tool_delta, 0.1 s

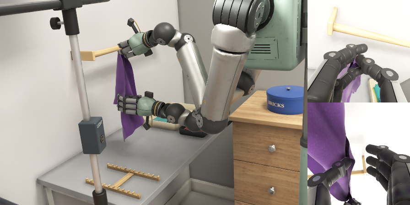R -157 391 1287, -84 -15 51, -52 -1 -86, 26, tips 0 -23 145, 23 21 146, 0 21 147, -23 21 146. L -136 199 1326, -68 27 68, 63 -25 73, 0, tips 0 3 143, 23 5 143, 0 -12 149, -23 7 143. Base. Camera 1393, -3 31 95, 100 9 0

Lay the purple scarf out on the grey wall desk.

R500501500500500500501t500500500i500500500m500500500r500500500 L500500500t500488494i500500500m500516494r500499500 B500500500
